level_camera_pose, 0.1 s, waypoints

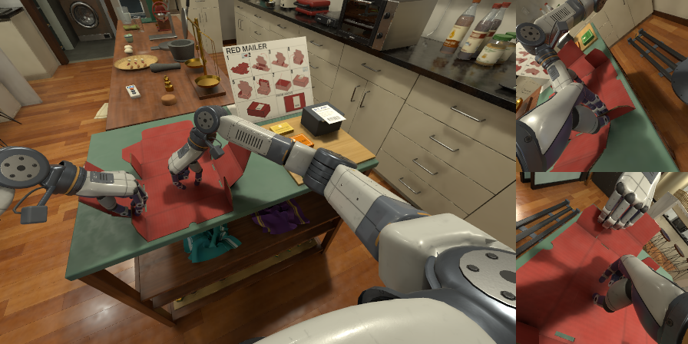R -211 490 420, -1 100 1, -92 0 -40, 13, tips 15 27 124, 15 66 125, 7 43 74, -9 40 66, -21 39 60. L -309 444 291, 0 100 0, -87 0 -48, 0, tips 15 -40 124, 21 -52 125, 4 -54 126, -13 -48 122, -27 -50 109. Base. Camera 1288, 0 72 69, 100 0 0
R447623355499600501408500460013t500500500i500500500m500500500r500500500l500500500 L423611323500600500413500452000t500500500i500500500m500500500r500500500l500500500 B500500500

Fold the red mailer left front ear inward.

R448625355500600500408500460013t501501501i500503501 L422612325500600500413500451000t503476489i499512495m500509496
